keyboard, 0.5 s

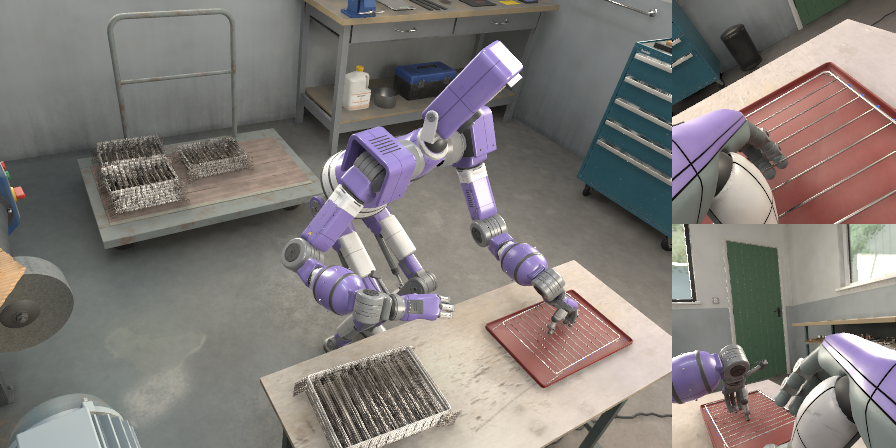R 363 983 979, 57 61 55, 82 -46 -34, 36, tips 15 21 124, 21 72 126, 4 72 125, -12 73 122. L 817 1180 1117, 6 99 -12, -87 0 -50, 68, tips 15 -5 124, 21 -90 125, 4 -87 125, -13 -88 121. Base. Camera 1738, 6 60 80, 100 -10 0

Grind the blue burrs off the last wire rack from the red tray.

L> r11 x20 index 0 2 0 middle 0 3 0 ring 0 1 0
